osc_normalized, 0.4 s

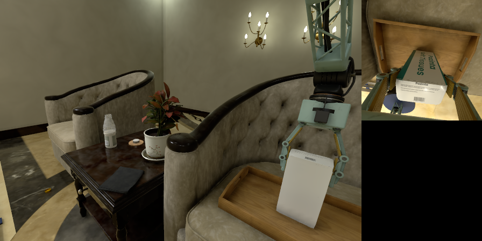R 892 -318 624, -32 3 -95, -8 -100 0, 115. Base. Camera 243 -256 940, 78 56 -28, 59 -81 2

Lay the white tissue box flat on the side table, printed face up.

[-0.001, -0.001, 0.226, 0.000, 0.000, 0.000, -0.27, 0.000, 0.000, 0.000]
